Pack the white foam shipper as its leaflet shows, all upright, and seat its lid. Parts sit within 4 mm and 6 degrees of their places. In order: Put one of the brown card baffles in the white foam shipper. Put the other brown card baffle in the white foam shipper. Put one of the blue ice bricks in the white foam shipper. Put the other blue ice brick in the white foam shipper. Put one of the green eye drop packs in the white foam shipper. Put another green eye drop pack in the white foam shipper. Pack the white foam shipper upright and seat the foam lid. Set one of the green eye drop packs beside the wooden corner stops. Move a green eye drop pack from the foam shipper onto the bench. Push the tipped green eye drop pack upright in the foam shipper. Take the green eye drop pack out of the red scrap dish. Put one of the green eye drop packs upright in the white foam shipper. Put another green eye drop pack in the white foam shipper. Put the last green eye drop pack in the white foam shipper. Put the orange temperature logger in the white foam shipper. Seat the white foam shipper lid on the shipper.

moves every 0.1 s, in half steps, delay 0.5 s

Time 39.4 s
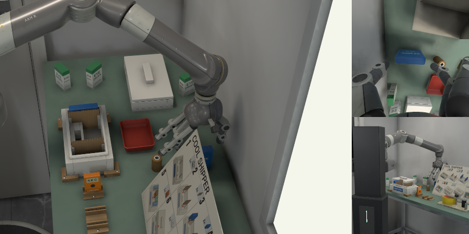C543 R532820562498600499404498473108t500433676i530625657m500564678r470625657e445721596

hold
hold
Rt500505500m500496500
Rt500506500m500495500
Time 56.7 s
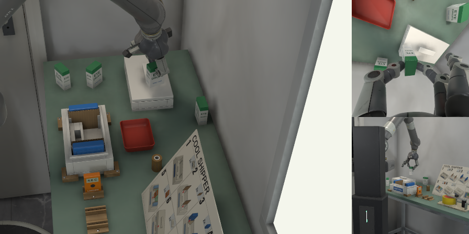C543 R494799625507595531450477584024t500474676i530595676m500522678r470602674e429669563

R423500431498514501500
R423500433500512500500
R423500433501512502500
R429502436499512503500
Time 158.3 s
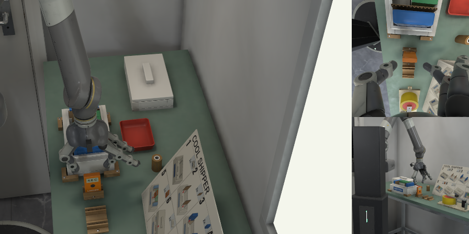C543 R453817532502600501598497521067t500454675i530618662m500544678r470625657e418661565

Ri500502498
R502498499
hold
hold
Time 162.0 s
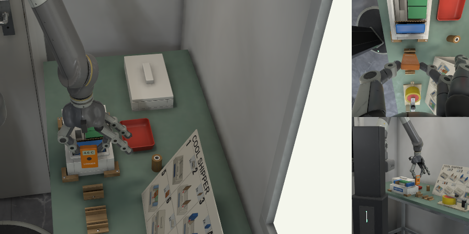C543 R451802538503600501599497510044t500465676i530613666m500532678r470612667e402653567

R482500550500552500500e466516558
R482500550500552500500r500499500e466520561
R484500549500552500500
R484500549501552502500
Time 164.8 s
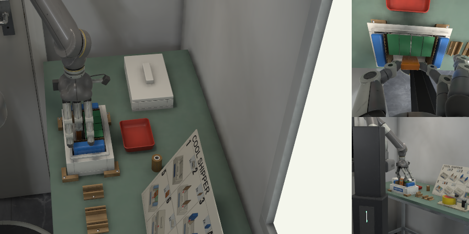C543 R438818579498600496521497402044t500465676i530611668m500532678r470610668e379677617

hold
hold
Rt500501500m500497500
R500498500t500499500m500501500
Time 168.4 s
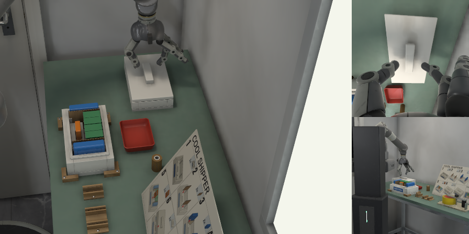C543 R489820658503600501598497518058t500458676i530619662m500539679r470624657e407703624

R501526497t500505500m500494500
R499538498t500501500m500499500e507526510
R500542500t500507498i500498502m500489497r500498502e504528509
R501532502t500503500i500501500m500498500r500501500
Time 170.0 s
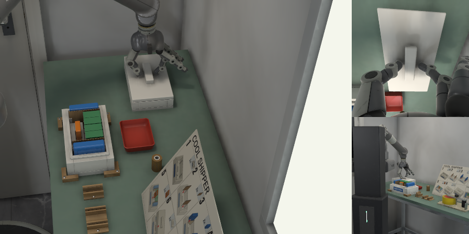C543 R489830657503600501598497518037t500469676i530622659m500529678r470625657e409709625

Rt500505500
Rt500505500
Rt500505500
Rt500501500i500502498m500496499r500499501
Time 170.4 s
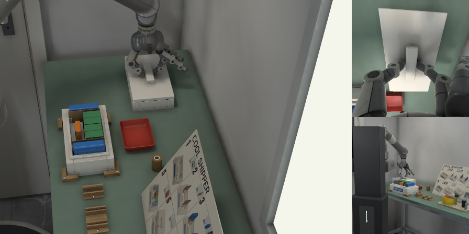C543 R490830657503600501598497518029t500473676i530622659m500525678r470625656e409709625

Rt500502499i500499501m500491498r500494505
R500494500i500496503r500493506
R500480500t500503499i500495504r500493506
R500456500i500495504r500492506
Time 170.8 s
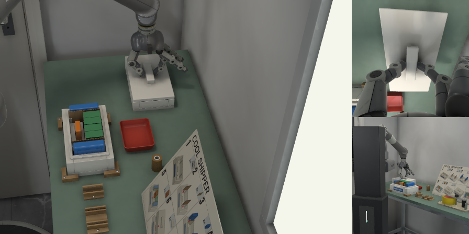C543 R489830657503600501598497518026t500478676i530622659m500527678r470625657e409709625

R500428500i500494505m500494498r500492506
R496408493
R489400479i500498502r500494504
R477410458e463428476
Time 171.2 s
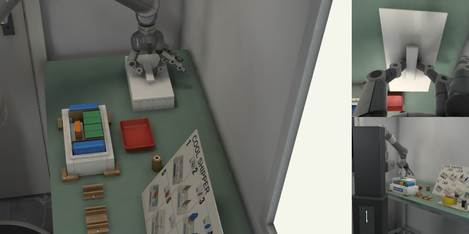C543 R489829657503600501598497518024t500478676i530619662m500525678r470620661e409709625

R463434433
R450460416r500497501
R446482406498498501500
R445496405
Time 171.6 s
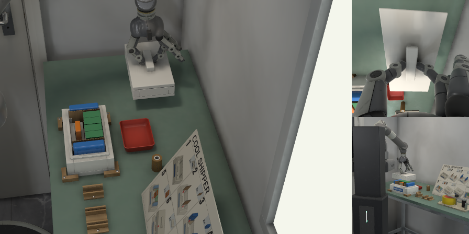C543 R489812656504600501598496518024t500478676i530613667m500525678r470611668e406699623

R444502403e469450463
R444500403
R442500404
R444500403
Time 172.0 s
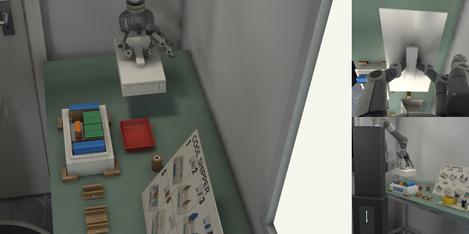C543 R480800641504600502598496518024t500478676i530611668m500525678r470606670e397682616

R444500403
R445500405
R445500405498498501500
R447500408e484468451
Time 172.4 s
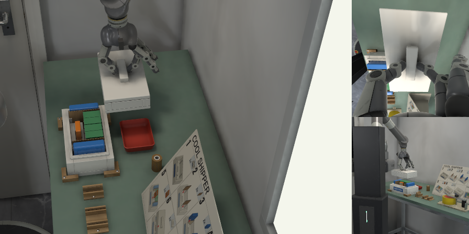C543 R467800620504600502598495519024t500478676i530611668m500525678r470606670e390669606

R450500413
R461504433
R476510456
R489512479
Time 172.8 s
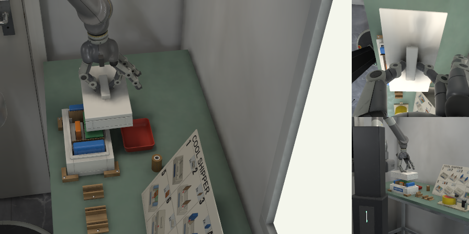C543 R455800599504600502598496519024t500478676i530611668m500525678r470606670e386659594

hold
hold
R502500499498500501500
R502500499
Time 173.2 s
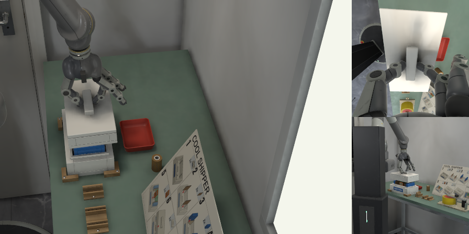C543 R445800582504600502598496520024t500478676i530611668m500525678r470606670e383652582

hold
R496502501501500497500
R489510498501500494500
R485516495502500492500
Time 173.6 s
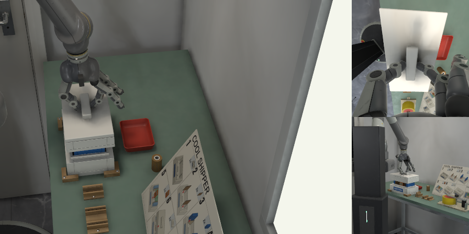C543 R444801581504600501598496520024t500478676i530611668m500525678r470606670e384652581

R486518497502500492500
R492516498
R500514500
R503510501
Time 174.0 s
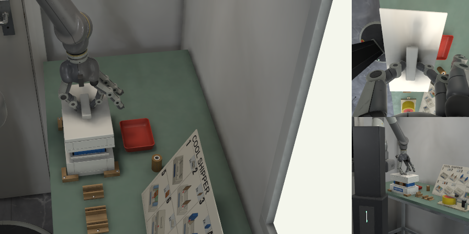C543 R443802581505600501598495520024t500478676i530611668m500525678r470606670e384652582

R506506501
R507504500
R507508500499500506500
R507510503499500510500
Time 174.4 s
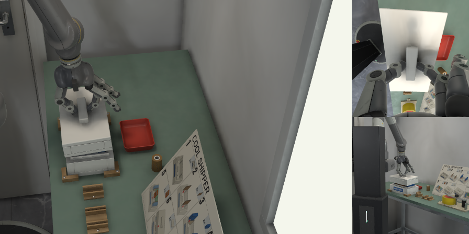C543 R441806580509600502598491519024t500478676i530611668m500525678r470606670e384652580

R507512503499500510500
R502508499498500508500
hold
R500500500
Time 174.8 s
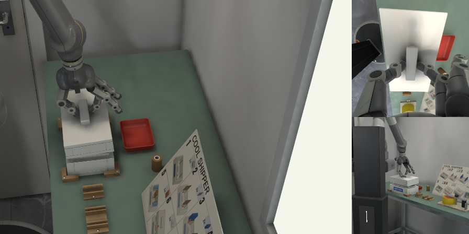C543 R442807580508600502598492520024t500478676i530611668m500525678r470606670e387653582

hold
hold
hold
R498504501
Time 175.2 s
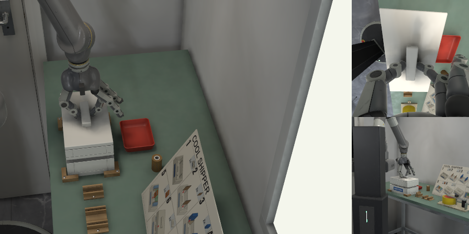C543 R443810580501600500598499520024t500478676i530611668m500525678r470606670e391656586

R500510500
R500512500
R500512500
R500512500
R500510500
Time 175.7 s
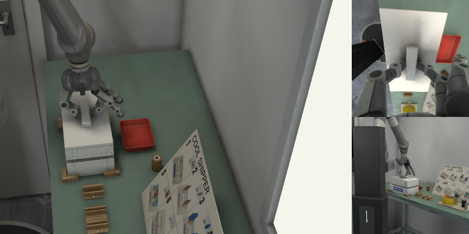C543 R443810580501600500598499520024t500478676i530611668m500525678r470606670e391656586

R500506500
hold
hold
R500500500t500502499i500501499m500497499
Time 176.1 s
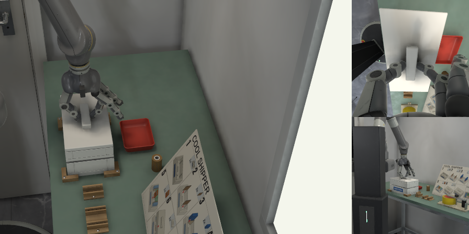C543 R443812581501600500598499519024t500478676i530611668m500525678r470606670e393657587

Rt500499500i500501500m500499500
R500498500t500498500i500501500m500501500
Rt500497500m500503500
R500498500t500496500m500504500
R500496500t500490500i500503498m500508500r500505497
R500488500t500490500i500507495r500511493
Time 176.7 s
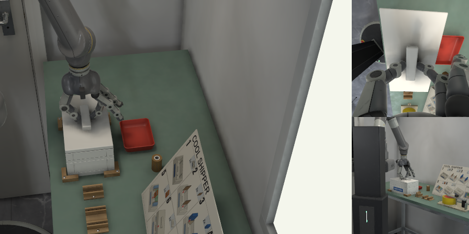C543 R443813581501600500598499520024t500478676i530611668m500525678r470606670e394658588

R499476498t500492500i500506495m500504500r500512492
R500456500i500506495r500511492
R500436500i500508493r500509493
R500420500i500508493e434466455
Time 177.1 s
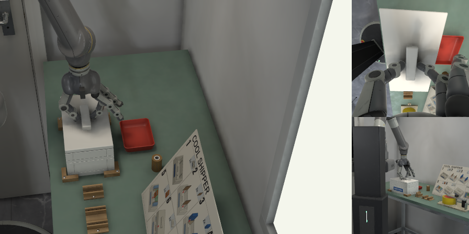C543 R443813581501600500598499520030t500475676i530611668m500528678r470606670e394658588

R500412500e433466439
R497416499e445468426
R496426498r500501499e464470409
R495448496e483478413
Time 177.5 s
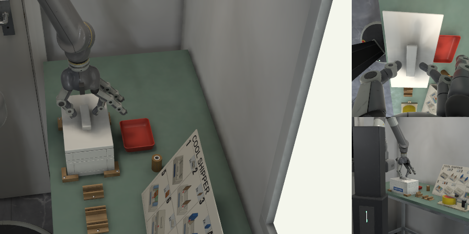C543 R443807581502600501598498520045t500465676i530616664m500534678r470618662e389655585

R495468496e497488433
R496486498
R498496501
hold
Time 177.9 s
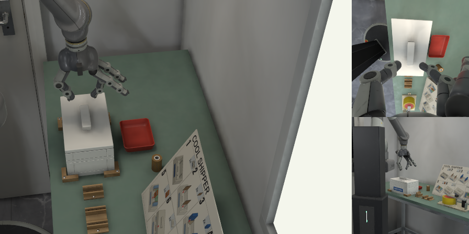C543 R443789581502600501598498520046t500464676i530624657m500534678r470624658e376647570

hold
hold
hold
hold
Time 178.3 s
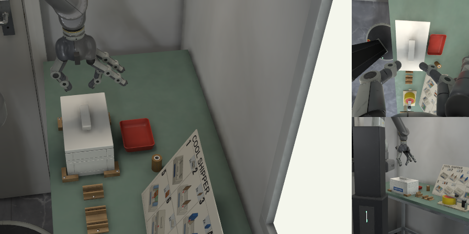C543 R442781580502600501598498519046t500464676i530624657m500534678r470624657e374644555

hold
hold
hold
hold
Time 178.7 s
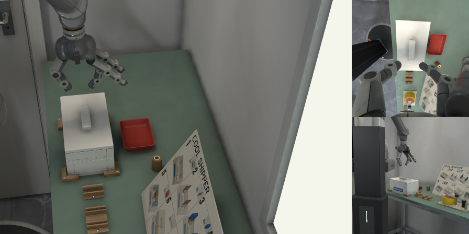C543 R442781580501600500598499520046t500464676i530624657m500534678r470624657e374644555

hold
hold
hold
hold
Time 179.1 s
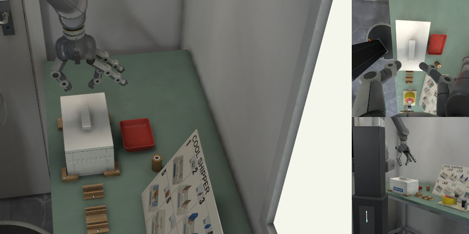C543 R442781580501600500598499520046t500464676i530624657m500534678r470624657e374644555

hold
hold
hold
hold
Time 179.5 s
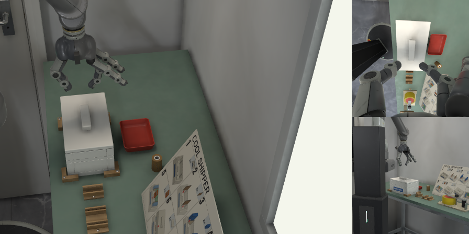C543 R442781580501600500598499520046t500464676i530624657m500534678r470624657e374644555

done
